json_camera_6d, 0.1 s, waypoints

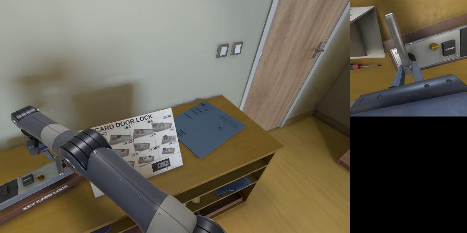R -517 176 724, 0 77 64, -79 39 -47, 21. Base. Camera 734, 0 -77 -64
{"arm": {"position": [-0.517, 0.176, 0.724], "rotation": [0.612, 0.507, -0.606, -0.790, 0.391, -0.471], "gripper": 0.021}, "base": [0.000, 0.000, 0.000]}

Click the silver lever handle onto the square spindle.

{"arm": {"position": [-0.516, 0.175, 0.724], "rotation": [0.612, 0.506, -0.607, -0.791, 0.391, -0.471], "gripper": 0.000}, "base": [0.000, 0.000, 0.000]}
